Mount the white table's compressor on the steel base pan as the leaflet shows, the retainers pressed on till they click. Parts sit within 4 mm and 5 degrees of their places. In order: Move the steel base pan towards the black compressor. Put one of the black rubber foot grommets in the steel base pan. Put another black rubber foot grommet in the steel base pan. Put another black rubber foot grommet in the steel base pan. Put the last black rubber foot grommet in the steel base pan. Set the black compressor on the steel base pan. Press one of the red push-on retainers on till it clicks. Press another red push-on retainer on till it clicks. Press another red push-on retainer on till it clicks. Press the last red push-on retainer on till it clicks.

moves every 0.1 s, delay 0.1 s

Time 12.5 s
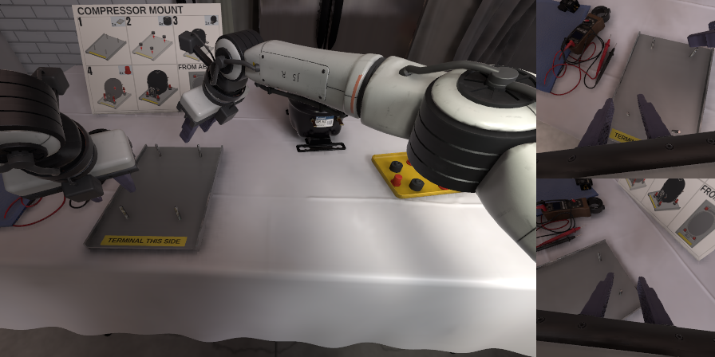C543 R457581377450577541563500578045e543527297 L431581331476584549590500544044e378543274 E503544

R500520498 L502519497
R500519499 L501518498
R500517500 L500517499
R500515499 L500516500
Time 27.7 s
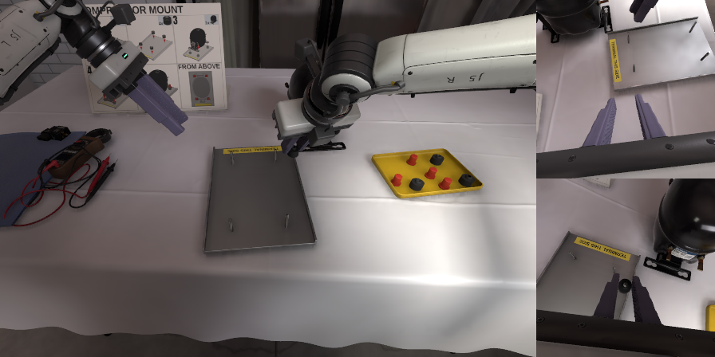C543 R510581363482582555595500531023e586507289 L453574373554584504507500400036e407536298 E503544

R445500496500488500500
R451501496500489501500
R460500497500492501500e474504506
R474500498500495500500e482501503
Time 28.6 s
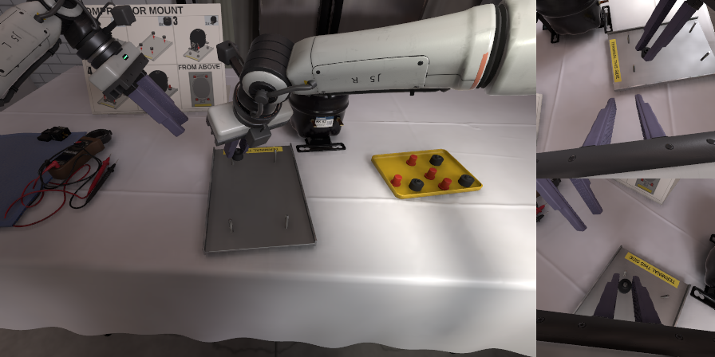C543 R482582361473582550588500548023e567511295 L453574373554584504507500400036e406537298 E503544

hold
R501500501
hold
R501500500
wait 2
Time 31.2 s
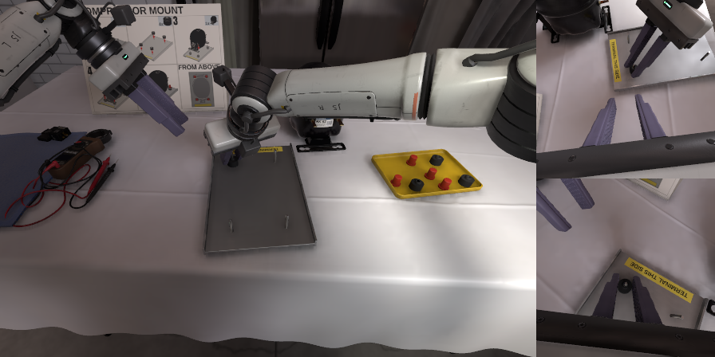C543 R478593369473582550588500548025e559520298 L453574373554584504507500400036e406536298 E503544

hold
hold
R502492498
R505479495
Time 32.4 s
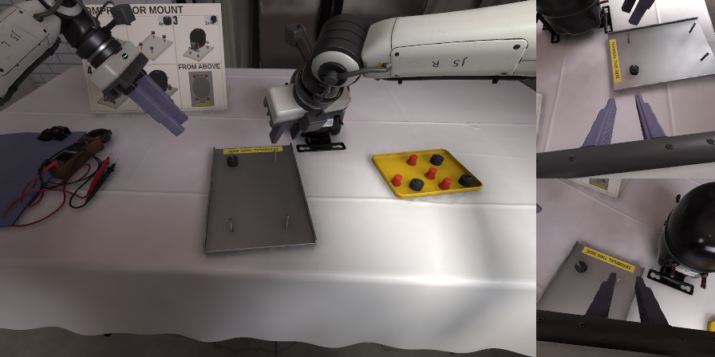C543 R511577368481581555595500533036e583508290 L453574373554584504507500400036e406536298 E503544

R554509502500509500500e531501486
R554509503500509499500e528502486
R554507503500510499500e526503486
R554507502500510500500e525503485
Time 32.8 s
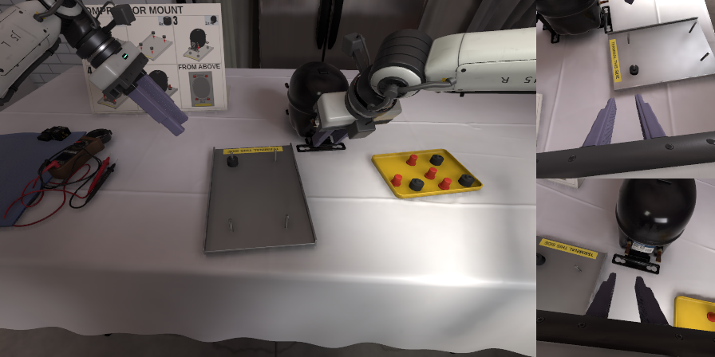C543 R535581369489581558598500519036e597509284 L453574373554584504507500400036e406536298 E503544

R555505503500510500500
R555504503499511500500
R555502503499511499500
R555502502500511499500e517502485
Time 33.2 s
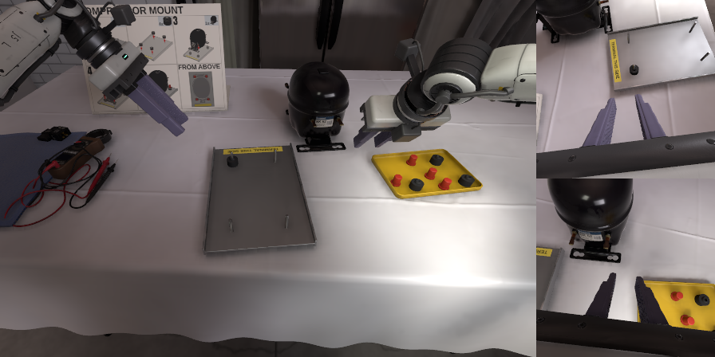C543 R559583370498581558600501503036e609511277 L453574373554584504507500400036e406536298 E503544

R555501502500512500500
R555500502500512500500
R554502501499511500500
R554504500499511500500
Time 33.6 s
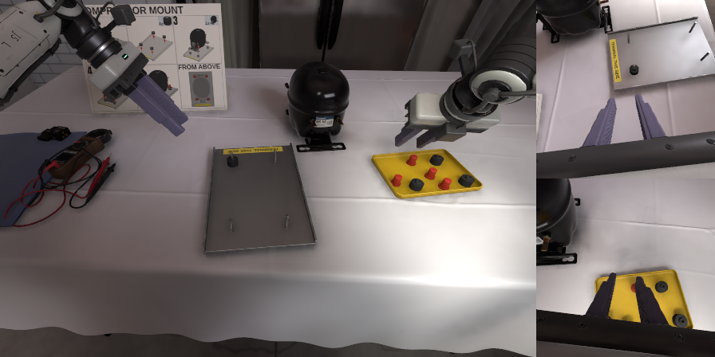C543 R583584371508581557599500486036e616513271 L453574373554584504507500400036e406536298 E503544

R548505500500510499500e509503490
R538505500500508499500
R525503500500505500500
R511502500
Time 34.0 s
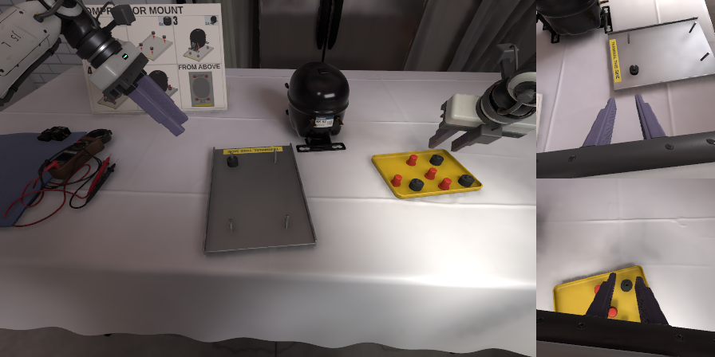C543 R602586371515582555596500473036e621515266 L453574373554584504507500400036e406536298 E503544

hold
hold
R499500500
hold
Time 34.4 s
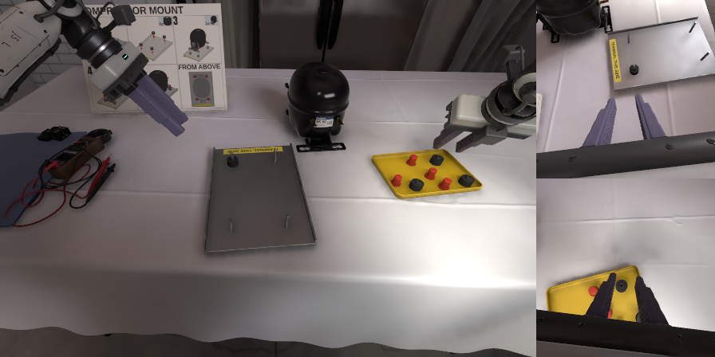C543 R604586371516582555596500472036e621516266 L453574373554584504507500400036e406536298 E503544

hold
R499500500
hold
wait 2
R499510503
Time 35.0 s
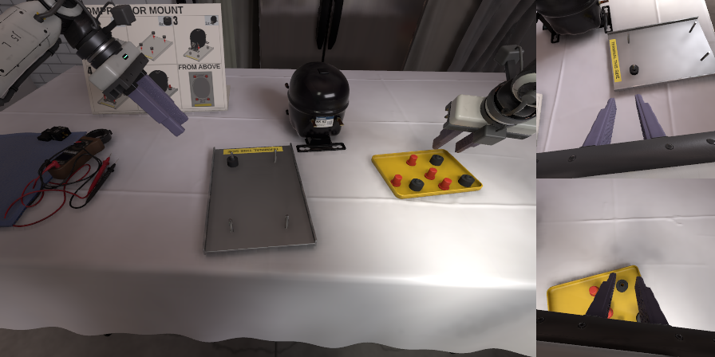C543 R604586371516582555596500472036e621516266 L453574373554584504507500400036e406536298 E503544

R498519506
R498522506
R499518503
R500511500
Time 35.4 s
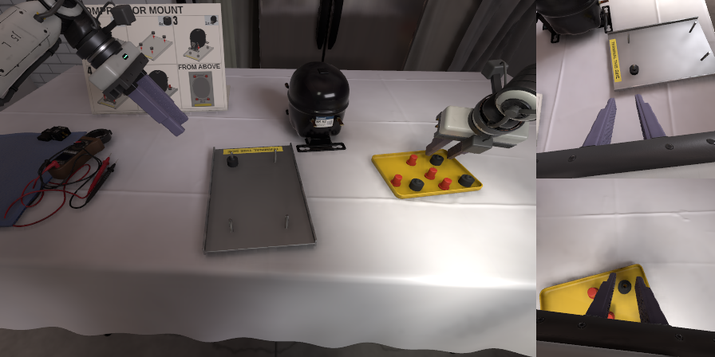C543 R603593373516582555596500472036e620518268 L453574373554584504507500400036e406536298 E503544

hold
hold
hold
R500500500500500500497
hold
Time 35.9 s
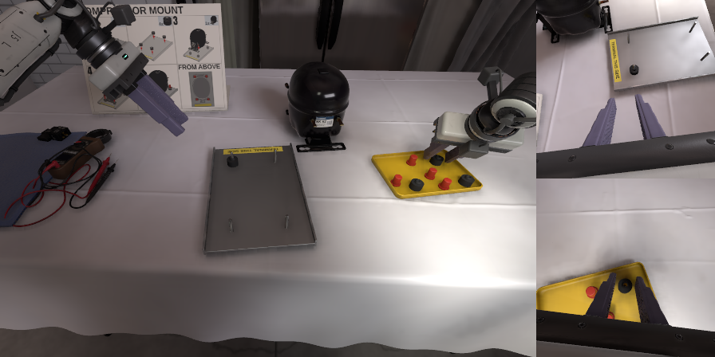C543 R603595373516582555596500472036e620519269 L453574373554584504507500400036e406536298 E503544

hold
R500500500500500500497
hold
R500500500500500500497
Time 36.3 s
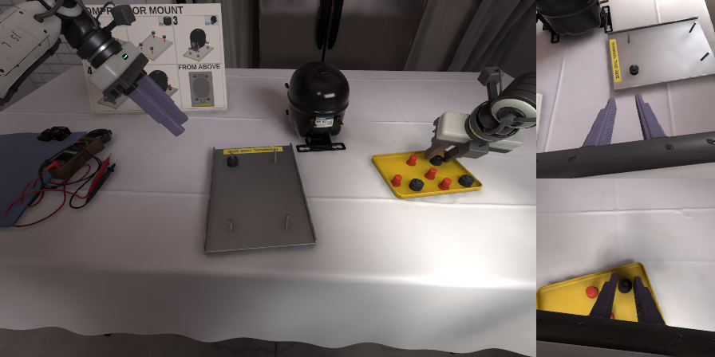C543 R603595373516582555596500472030e620519269 L453574373554584504507500400036e406536298 E503544

hold
R500500500500500500497
hold
R500500500500500500497
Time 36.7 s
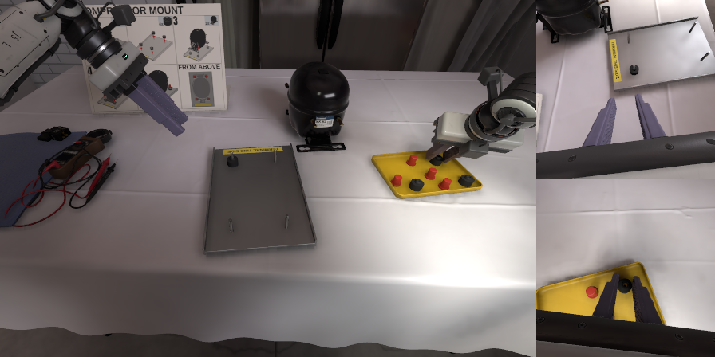C543 R603595373516582555596500472025e620519269 L453574373554584504507500400036e406536298 E503544

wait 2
R499497500
R498485499
R494473498500498500500
R481468492500494500500e501485493
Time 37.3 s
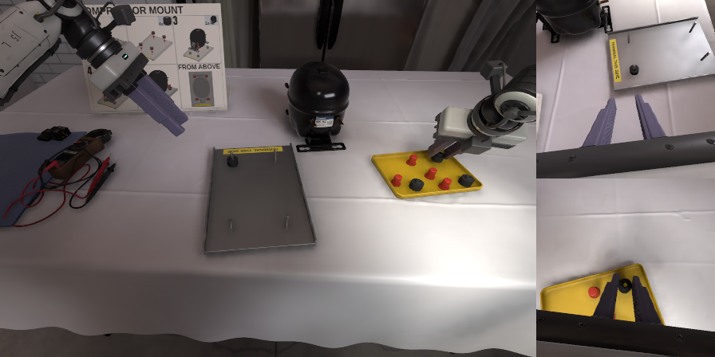C543 R602591373516582555596500473024e620518268 L453574373554584504507500400036e406536298 E503544

R466470485500490500500e502484490
R456477481500487500500e502488491
R452485479500486500500
R450492479500486500500
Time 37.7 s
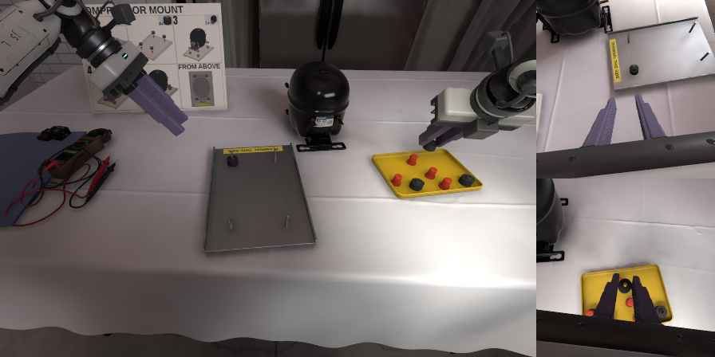C543 R587579366507581558599500488024e621512264 L453574373554584504507500400036e407536298 E503544

R449497478500485500500
R449499478500485500500
R449500477500484500500e496494503
R449501476500484501500e495493504
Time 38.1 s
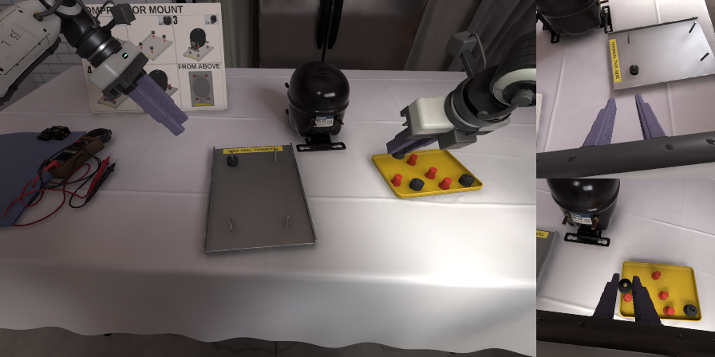C543 R565577356494581558599499511024e621511264 L453574373554584504507500400036e407536298 E503544

R449500475500483501500e494495505
R450499474500482500500e492496507
R450497474500482500500e491495508
R450496473499482501500e490494509
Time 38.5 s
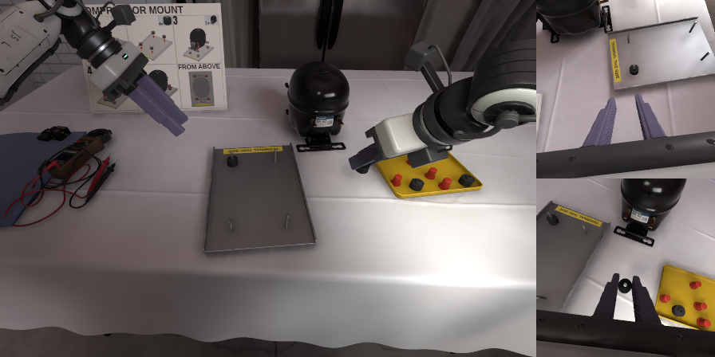C543 R542577345480581555593499536024e618508266 L453574373554584504507500400036e406536298 E503544

R451496472499482501500
R451496472499482500500
R451497472499482500500
R451500472500482500500e481494515
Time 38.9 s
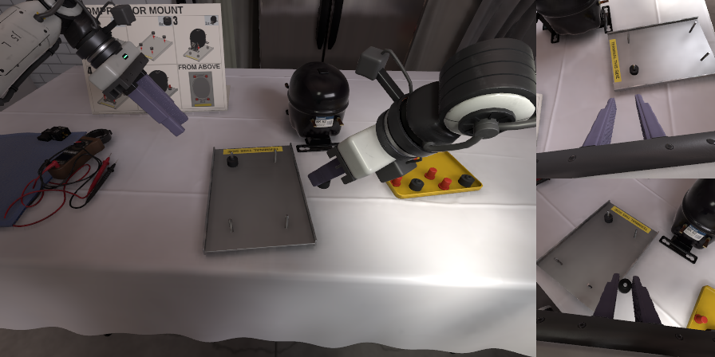C543 R521575333466582547580500560024e612505271 L453574373554584504507500400036e406536298 E503544

R452504473500483500500e477494517
R452508474499484500500e473498520
R455511475499485500500e473502520
R463512479500487500500e477503517
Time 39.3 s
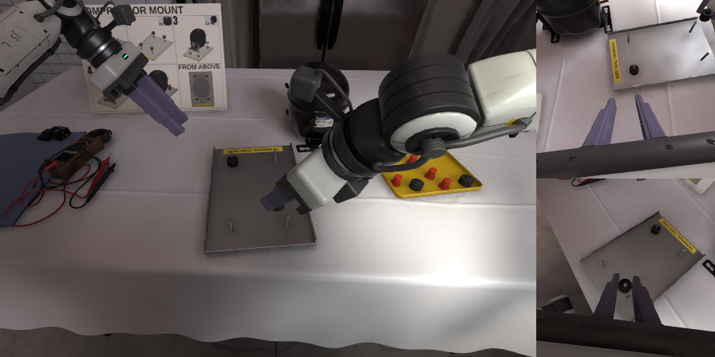C543 R500578321456582536563500578024e602503279 L453574373554584504507500400036e407536298 E503544

R472510485500490501500e482504513
R485506492
R496502498
R500500500500500500500
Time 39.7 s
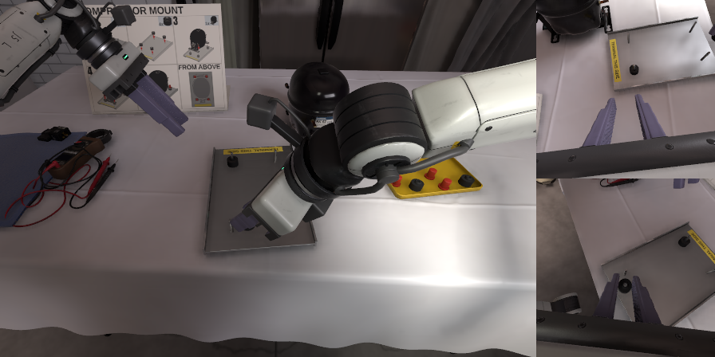C543 R490582315451582531553500585024e594505285 L453574373554584504507500400036e407536298 E503544

hold
R499500501
R491500506
R483501510
R482503511
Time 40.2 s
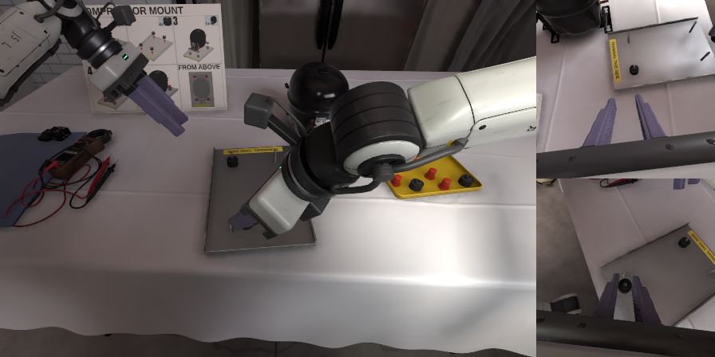C543 R488582317451582531553500585024e592505286 L453574373554584504507500400036e406537298 E503544

R485505509
R491507505
R497509502
R500512501
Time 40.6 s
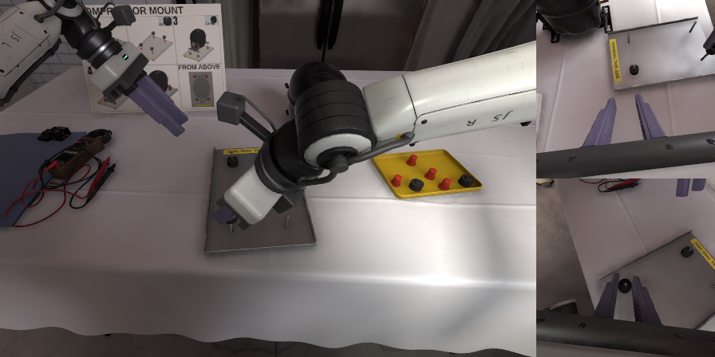C543 R482584320452582530553500585024e585507289 L453574373554584504507500400036e406537298 E503544

R501515500
R501518500e498507503
R500518500e497506503
R500511500
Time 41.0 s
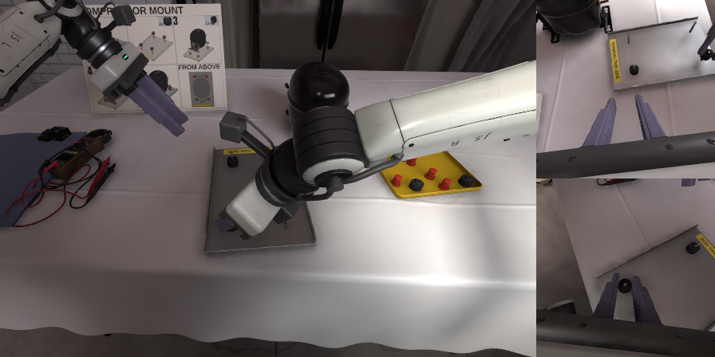C543 R482590320451582530553500585024e585510291 L453574373554584504507500400036e406536298 E503544

hold
hold
R500500500500500500511
hold
hold
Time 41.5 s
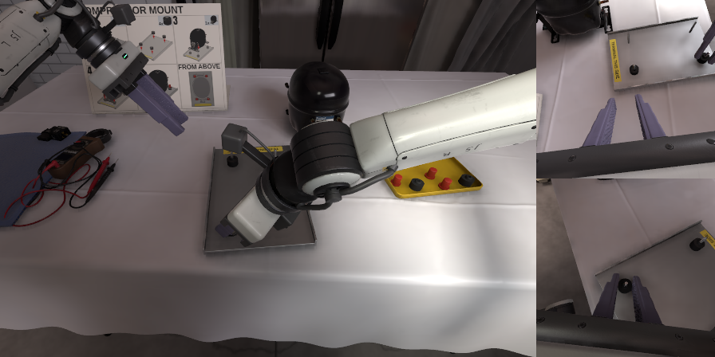C543 R482593320451582531553500585025e584511291 L453574373554584504507500400036e407536298 E503544

hold
hold
hold
R501497500
R505486498
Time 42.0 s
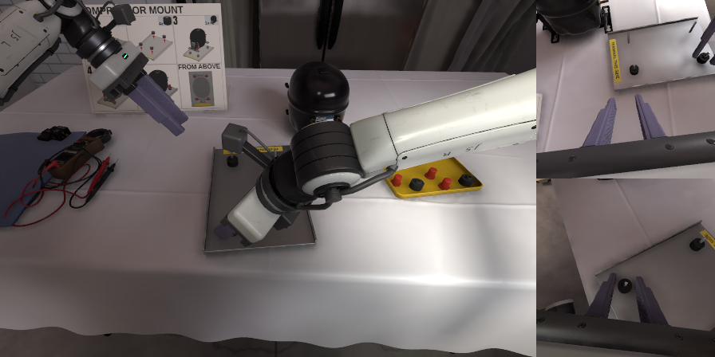C543 R482593320451582531553500585036e584511291 L453574373554584504507500400036e407536298 E503544

R512475498500501500500
R526472504500504500500
R540475511500506500500
R548484515500507500500e538494476
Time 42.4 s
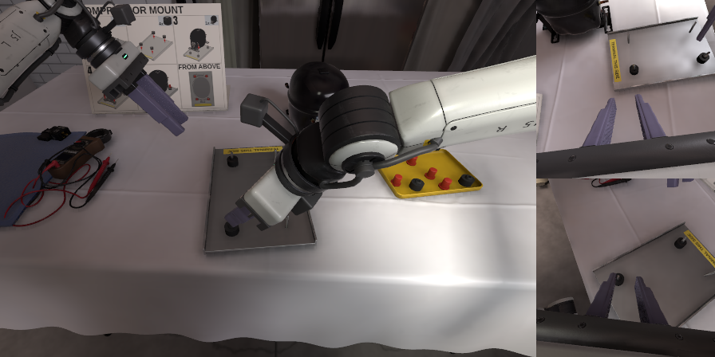C543 R490583321452582533556500583036e591506287 L453574373554584504507500400036e407536298 E503544

R550493516500508500500
R551499516500508499500
R552503517499509499500
R552505517500510500500
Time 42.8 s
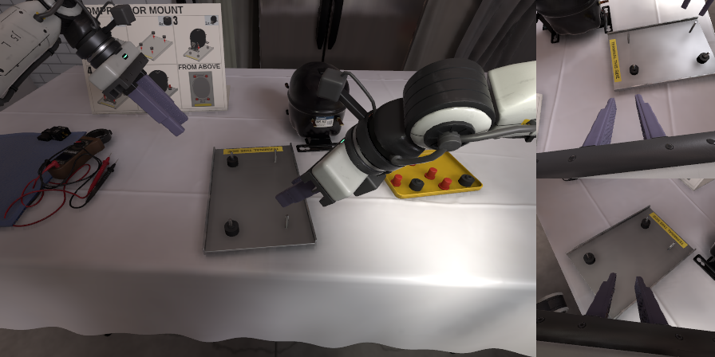C543 R512580329457582538566500575036e607507276 L453574373554584504507500400036e406536298 E503544

R552506517500510500500e526509476
R552506516500511499500
R552504517500511499500
R553503517500512500500
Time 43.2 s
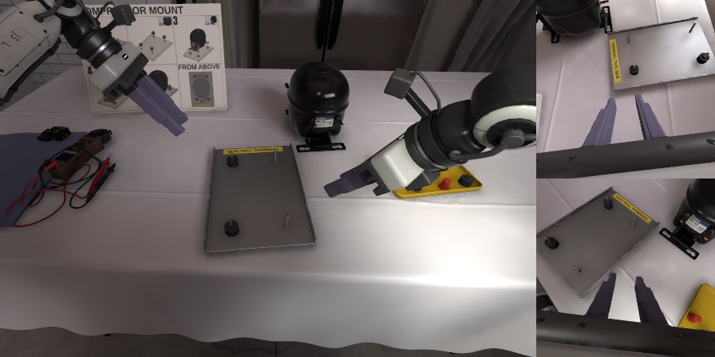C543 R535582336463582544577500564036e620512266 L453574373554584504507500400036e406536298 E503544

R553503516500512500500
R553503514500512499500e513506479
R553503514500511499500
R552503514500511500500
